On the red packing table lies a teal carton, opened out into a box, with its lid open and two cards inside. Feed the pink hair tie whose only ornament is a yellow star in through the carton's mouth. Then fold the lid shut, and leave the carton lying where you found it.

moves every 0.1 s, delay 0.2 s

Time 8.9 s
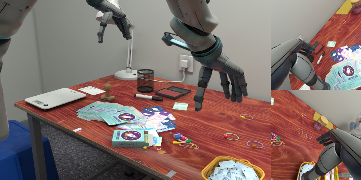C518 R546560410500600500582500557093t515490622i521603619m504605623r487605619l472601598e489469329 L479534498500600500417500444093t515510622i521397619m504395623r487394619l472398598e413453421

hold
Lt507496501i500497499m500499500
Lt534477501i501491496m500490498r500496499
Lt556447489i503477487m500481494r498486493l497496497
Lt552421469i505470479m500465482r497476485l494491493
Lt516413455i504474478m500469481r496470477l491485487
Lt488435462i503485485r497478480l491485485
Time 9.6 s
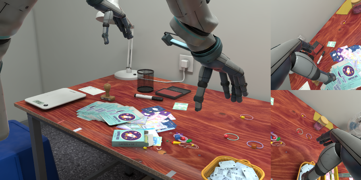C518 R546560410500600500582500557093t515490622i521603619m504605623r487605619l472601598e489469329 L479534498500600500417500444088t548490623i522386615m504386621r487389618l471398598e413453421

Lt479465479m501490491
Lt486486492i501498497m501494493
Lt492494497i500499499r499499498
R500493500 L506501498500501499500t495497499
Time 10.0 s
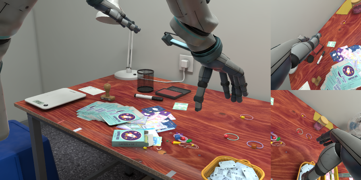C518 R546560410500600500582500557093t515490622i521603619m504605623r487605619l472601598e489469329 L479534498500600500417500444030t564402578i527361593m504355602r483360595l461381583e413453421

R500482500 L516502495e500499508
R501468500 L529503492500502497500e504501510
R501456501 L541504489501504495500i500500499e511504511
R501449501 L548506486501504495500i500501500e513505514
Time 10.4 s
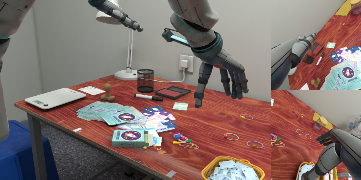C518 R546556410500600500582500557093t515490622i521603619m504605623r487605619l472602598e488468328 L483534497501600500417501444026t556396575i527360592m505351597r482359593l460380581e413453422

R502448501 L549506486501504495500
R501453501 L548505487501504494500
R501459501 L549505487501504494500
R501468500 L548505487501504495500i500499500e520512512
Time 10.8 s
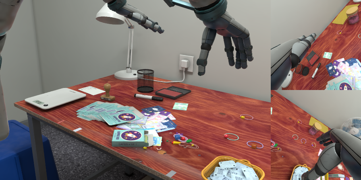C518 R546535410501600500582500557093t515490622i521603619m504605623r487605619l472602598e484465322 L502536491507600501414507449026t555396575i527360592m505351597r482359593l460380581e419455427

R501477500e500501497 L548505486501504495500
R500486501e503503497 L548505487501504494500
Re502502498 L549506486501504494500
L550505487500504494500i500500499e523522511
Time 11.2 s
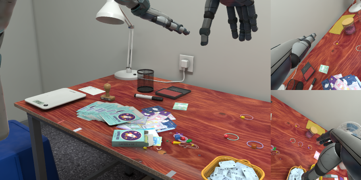C518 R546520411500600500582500557093t515490622i521603619m504605623r487605619l472602598e482464321 L524539485514599502412514455026t555396575i527360592m505351597r482359593l460380581e429461431

L549505487500504494500e523524512
R500500500 L549506488501504493500i500501500e523528511
L548507489501503493500i500500501e524532509
L548510494501502492500
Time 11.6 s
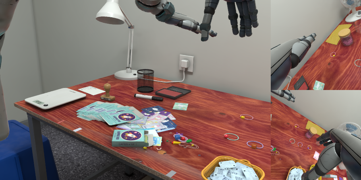C518 R546519411500600500582500557093t515490622i521603619m504605623r487605619l472602598e483465320 L545541479522598501410521461026t555396575i527360592m505351597r482359593l460380581e440471435

L547516502501501490500
L541519506500499489500
L535518509499498489500i500500499
L528514508500499490500i500499499
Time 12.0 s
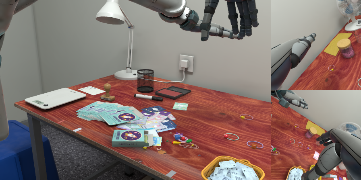C518 R546519410500600500582500557093t515490622i521603619m504605623r487605619l472602598e483465320 L567546476533594501412531464026t555396575i527360592m505351597r482359593l460380581e451488439

L520511506500499493500
L512506503500499495500
hold
hold
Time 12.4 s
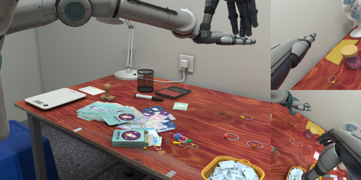C518 R546519411500600500582500557093t515490622i521603619m504605623r487605619l472602598e483465320 L579552479544590500417541462026t555396575i527359592m505351597r482359593l460380581e456507445

hold
hold
R500502500 L501501500
R500505500e500504500 L501505500e500508501
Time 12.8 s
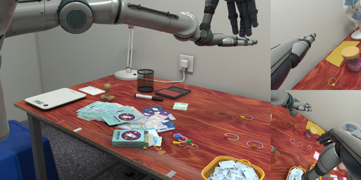C518 R546519411500600500582500557093t515490622i521603619m504605623r487605619l472602598e483465320 L580553479546589501418543462026t555396575i527359591m505351597r482359593l460380581e456510445

R500510500e500510500 L500510500e500512500
R500514500e500515500 L500515501e500515500
R501518500e500518500 L500518500e500518500
R500522500e500521500 L500522500e500521500
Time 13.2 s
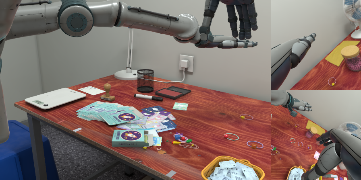C518 R546521411500600500582500557093t515490622i521603619m504605623r487605619l472602598e483467320 L581555479546589501418543462026t555396575i527359591m505351597r482359593l460380581e456513445

R500526500e501522500 L500526500e500524500
R500525500e501522500 L500526500e500524501
R500523500e501521500 L500523500e500523501
R500521500e500521500 L500521500e500521500
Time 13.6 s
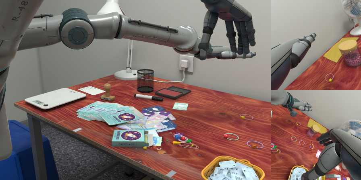C518 R546531411500600500582500557093t515490622i521603619m504605623r487605619l472602598e483476320 L581564480546589501418543462026t555396575i527359591m505351597r482359593l460380581e457522445

R500520500e500521500 L500520499e500521500
R500521500e500521500 L500521500e500522500
R500519500e500520500 L500519501e500520500
R500520500e500520500 L500520500e500520500
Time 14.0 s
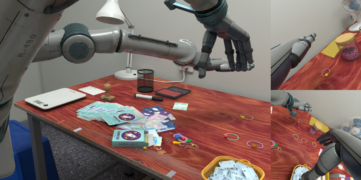C518 R546542411500600500582500557093t515490622i521603619m504605623r487605619l472602598e483488320 L581576479546589501418543462026t555396575i527359591m505351597r482359593l460380581e457534446

R500520500e500520500 L500520500e500520500
R500519500e500520500 L500519500e500520500
R500520500e500520500 L500520500e500520500
R500520500e500520500 L500520500e500520500
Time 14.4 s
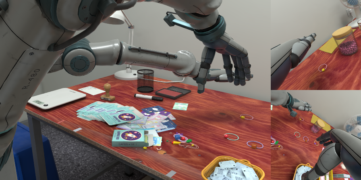C518 R546550411500600500582500557093t515490622i521603619m504605623r487605619l472602598e483494320 L581583479546589501418543462026t555396575i527359591m505351597r482359593l460380581e457541445

R500520500e500520500 L500520500e500520500
R500521500e500520500 L500520500e500520500
R500520500e500520500 L500519500e500520500
R500519500e500520500 L500519500e500520500
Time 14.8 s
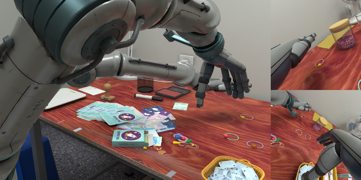C518 R546558411500600500582500557093t515490622i521603619m504605623r487605619l472602598e483503320 L581592479546589501418543462026t555396575i527359591m505351597r482359593l460380581e457549445

R500519500e500520500 L500520500e500520500
R500520500e500520500 L500521500e500520500
R500519500e500520500 L500520500e500520500
R500520500e500521500 L500520500e500520500
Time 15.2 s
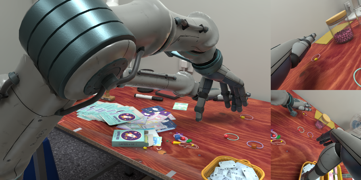C518 R546567411500600500582500557093t515490622i521603619m504605623r487605619l472602598e483512320 L581601479546589501418543462026t555396575i527359591m505351597r482359593l460380581e457558445

R500520500e500520500 L500519500e500520500
R500518500e499519500 L500518500e500519500
R500514500e499519501 L500514500e500517499
R500509500e499513500 L500509500e500511499
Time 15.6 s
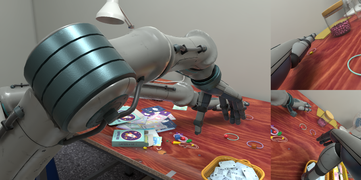C518 R546576411500600500582500557093t515490622i521603619m504605623r487605619l472602598e483521320 L581610480546589501418543462026t555396575i527359591m505351597r482359593l460380581e457567445

Re500506500
hold
R500501500
hold
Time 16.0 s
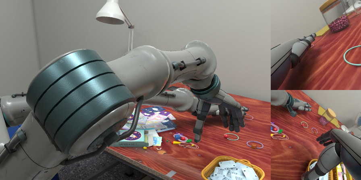C518 R546580411500600500582500557093t515490622i521603619m504605623r487605619l472602598e483527320 L581614479547589501418543462026t555396575i527359591m505351597r482359593l460380581e456572445

hold
L498503500501501502500
L497506501503501504500
L497507501503501505500
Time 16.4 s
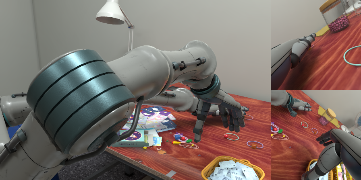C518 R546580411500600500582500557093t515490622i521603619m504605623r487605619l472602598e483527320 L581614479546589501418543462026t555396575i527359591m505351597r482359593l460380581e456572445

L497509500503501505500
L498509501502501503500
L499507500
L499506500
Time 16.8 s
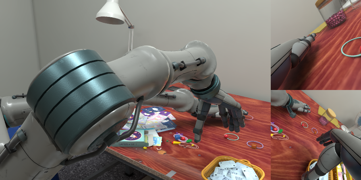C518 R546580411500600500582500557093t515490622i521603619m504605623r487605619l472602598e483527320 L579617480540592504415539465026t555396575i527359591m505351597r482359593l460380581e457575445

L500504500
hold
Lm500501501
L500501500
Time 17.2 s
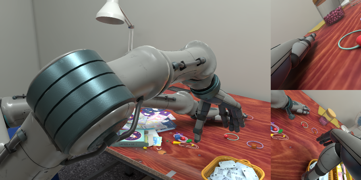C518 R546580411500600500582500557093t515490622i521603619m504605623r487605619l472602598e483527320 L579619480540592504414539466026t555396575i527359591m505350597r482359593l460380581e457575445

Lm499501502
hold
hold
Lm499501501
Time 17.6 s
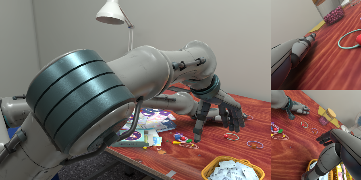C518 R546580411500600500582500557093t515490622i521603619m504605623r487605619l472602598e483527320 L579620480540592504414539466027t555396575i527359591m505350597r482359593l460380581e457576445

Lm499500500
hold
Lm500501501
L500501500
hold
L499501500m500502502
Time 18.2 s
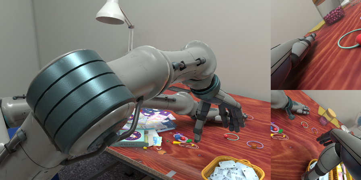C518 R546580411500600500582500557093t515490622i521603619m504605623r487605619l472602598e483527320 L579620480540592504414539466027t555396575i527359591m504349596r482359593l460380581e457576445

L497500500500500502500
L496499499500500503500m500502503
L493498498500500504500
L491497497499501506500
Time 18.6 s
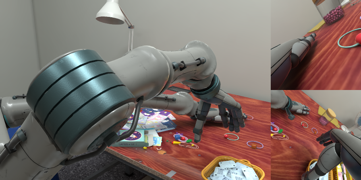C518 R546580411500600500582500557093t515490622i521603619m504605623r487605619l472602598e483527320 L578620480539592504414538466027t555396575i527359591m504350596r482359593l460380581e457575445

L488495496499501507500m500503504
L486495497499501508500
L486495496499501508500
L485495496499501509500m500504505
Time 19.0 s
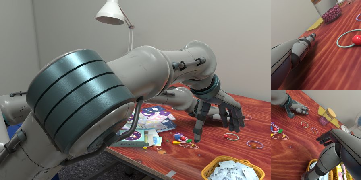C518 R546580411500600500582500557093t515490622i521603619m504605623r487605619l472602598e483527320 L574618479532595503411531466027t555396575i527359591m504349596r482359593l460380581e456568443

L485495496499501508500
L487497496499500507500e494485499
L489498497499500506500m500504504e495488501
L491499498499501505500e497492501
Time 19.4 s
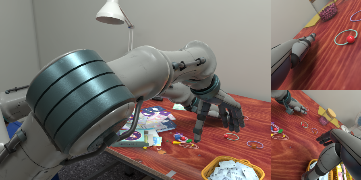C518 R546580411500600500582500557093t515490622i521603619m504605623r487605619l472602598e483527320 L568615477521598502408521467027t555396575i527359591m505350597r482359593l460380581e455560440

Lm500504503e498497501
L499501499m500500499
Lm500498497
Lm500498498
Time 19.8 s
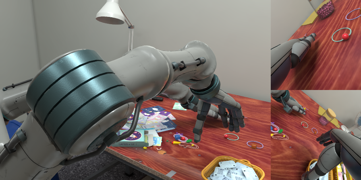C518 R546580411500600500582500557093t515490622i521603619m504605623r487605619l472602598e483527320 L564615476516599502407515468025t555396575i527359591m504353600r482359593l460380581e453556441

Lm500498499
hold
L500499501
hold
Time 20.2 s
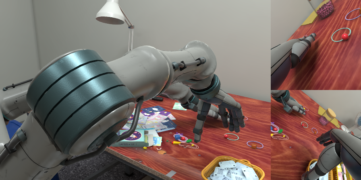C518 R546580411500600500582500557093t515490622i521603619m504605623r487605619l472602598e483527320 L564615476515599501407515468026t555396575i527359591m504351597r482359593l460380581e453556441

L500499501m500499499
Lm500500499
hold
hold
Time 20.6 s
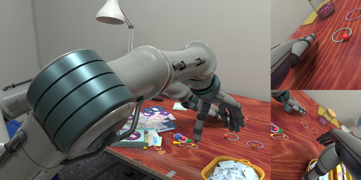C518 R546580411500600500582500557093t515490622i521603619m504605623r487605619l472602598e483527320 L564614476515599501407515468027t555396575i527359591m504350597r482359593l460380581e453556441

L503498501502500498500
L506493503504501496500m500500501
L513493507506501492500
L522495511506501488500
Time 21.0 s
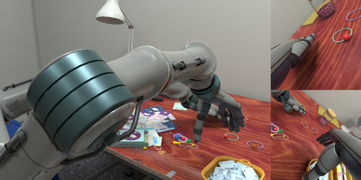C518 R546580411500600500582500557093t515490622i521603619m504605623r487605619l472602598e483527320 L564614477516599502407516468027t555396575i527359591m504350596r482359593l460380581e453556441

L525500512505501486500
L524502511505501486500m500499499
L519501509504501489500m500500499
L515501507502501492500
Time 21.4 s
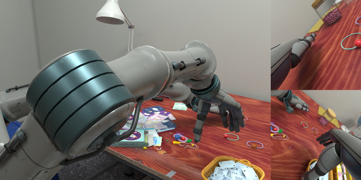C518 R546580411500600500582500557093t515490622i521603619m504605623r487605619l472602598e483527320 L573612481531594510410533472027t555396575i527359591m504350597r482359593l460380581e455562443

L509501504501500495500
hold
hold
Lm500500501
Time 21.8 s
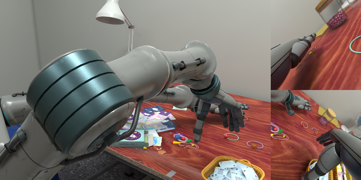C518 R546581411500600500582500557093t515490622i521603619m504605623r487605619l472602598e483527320 L580612484543589513415545474027t555396575i527359591m504350596r482359593l460380581e456573447

Li500501501m500501502
Li498509510m500512512r502511511l503506507
Li497508509m500512512r503511511
Lm500512511r503511511
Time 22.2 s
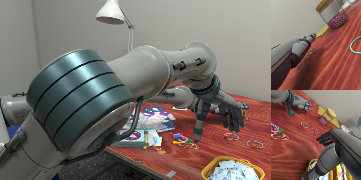C518 R546580411500600500582500557093t515490622i521603619m504605623r487605619l472602598e483527320 L580612484543589513415545474027t555396575i527359592m504350597r482359593l460380581e456573447

Li498506506m500511508r502508507
Li499507506r501508507
Li499508507m500507504r501510507
Li500509507m500505503
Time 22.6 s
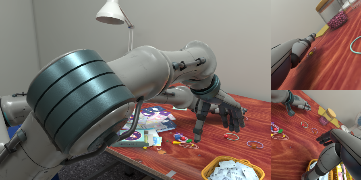C518 R546580411500600500582500557093t515490622i521603619m504605623r487605619l472602598e483527320 L580612484543589513415545474015t555396575i524368601m504365611r485371606l463385588e456573447

Li500508506
Li500507504
hold
hold
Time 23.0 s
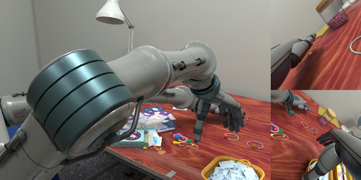C518 R546580411500600500582500557093t515490622i521603619m504605623r487605619l472602598e483527320 L580612484543589513415545474006t556396575i523379610m504373616r486381613l463385588e456573447

L500503500i500501501
L499506500i500502502
L499507500i500501501
L499505500i500499500
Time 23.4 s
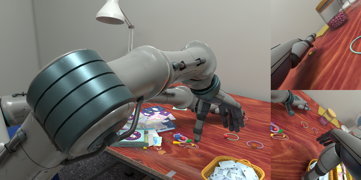C518 R546580411500600500582500557093t515490622i521603619m504605623r487605619l472602598e483527320 L580613484543589513415545474003t556396575i523383612m504373616r486381613l463385588e456573447

L498503499500500501500
L497500499
L495499497499500503500
L492497497498500505500
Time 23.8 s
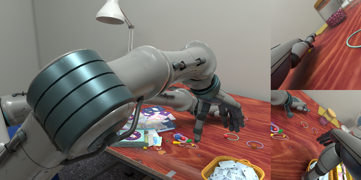C518 R546580411500600500582500557093t515490622i521603619m504605623r487605619l472602598e483527320 L579615484543589513415545474003t556396575i523383613m504373616r486381613l463385588e456572447

L489496496498500506500
L487496494498500506500
L484495493498501507500
L481495492498501508500
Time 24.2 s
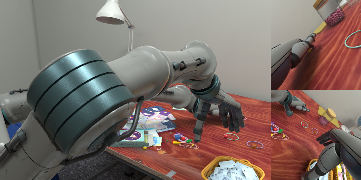C518 R546580411500600500582500557093t515490622i521603619m504605623r487605619l472602598e483527320 L576614483537592511412539473003t555396575i523383613m504373616r486381613l463385588e455566445

L478494492497500509500
L477495491497500509500
L475495491498500508500
L474496490498500507500
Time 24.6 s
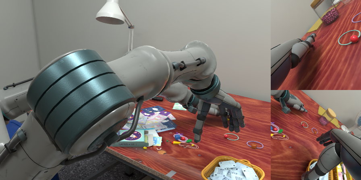C518 R546580411500600500582500557093t515490622i521603619m504605623r487605619l472602598e483527320 L568612479527596508408528472003t555396575i523383613m504373616r486381613l463385588e452554442

L475496490498500506500
L474496491498500505500
L475497491499500505500
L477497491499500504500
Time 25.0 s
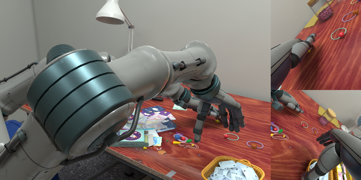C518 R546580411500600500582500557093t515490622i521603619m504605623r487605619l472602598e483527320 L556610475517598505406518471003t555396575i523383613m504373616r486381613l463385588e447543438

L479498491499500503500
L481498493499500502500
L486499495499501502500
L490500497
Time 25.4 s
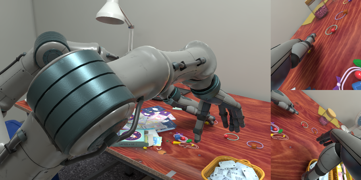C518 R546580411500600500582500557093t515490622i521603619m504605623r487605619l472602598e483527320 L546609471512599504405513471003t555396575i523383613m504373616r486381613l463385588e441534435

L494500498500500501500
hold
L501496500
L504493501
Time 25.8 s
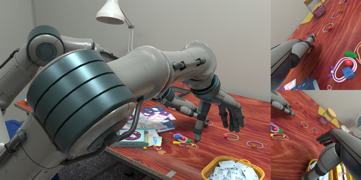C518 R546580411500600500582500557093t515490622i521603619m504605623r487605619l472602598e483527320 L541609469511599503405511471003t555396575i523383613m504373616r486381613l463385588e438530434

L505488501
L504486501
L504485501
L504488502
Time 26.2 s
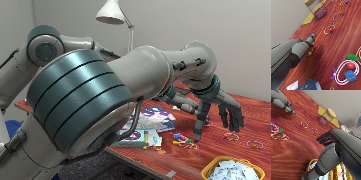C518 R546580411500600500582500557093t515490622i521603619m504605623r487605619l472602598e483527320 L542606470510599503405511471003t555396575i523383613m504373616r486381613l463385588e438530433

L503493501
hold
L500500500
hold
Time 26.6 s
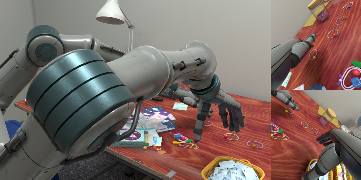C518 R546580411500600500582500557093t515490622i521603619m504605623r487605619l472602598e483527320 L543601470510599503405511471003t556396575i523383613m504373616r486381613l463385588e438530433

hold
Lt510507504i498502501m500506502r500501501
Lt522531519i496506503m499530507r500519507l500507506
Lt514561537i494511505m500570495r501555504l504534516
Lt482583543i494512505m502577476r504577480l512565506
Lt446585530m503557465r505564462l517570482
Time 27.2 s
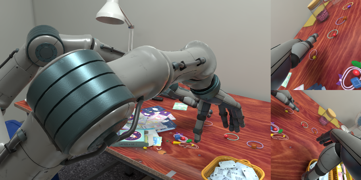C518 R546580411500600500582500557093t515490622i521603619m504605623r487605619l472602598e483527320 L543601470510599503405511471006t565404581i521385614m504382619r486385615l463387589e438530433

Lr504534465l511548472
Lt465525501m501508488r502510479l509520475
Lt486512497m500503495r501504490l506504491
Lt493506498l503502495
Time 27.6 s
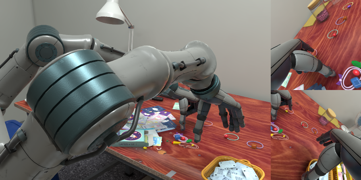C518 R546580411500600500582500557093t515490622i521603619m504605623r487605619l472602598e483527320 L543601470510599503405511471055t530498625i515396618m506461592r491465588l476463584e438530433

R500497500e500497500 L500497500l501501498e499497504
R500492500e500491500 L500491500t498502499l501500498e499491504
R500485500e500485500 L500485500e500485501
R499480500e500481500 L500481500l501499499e501481500
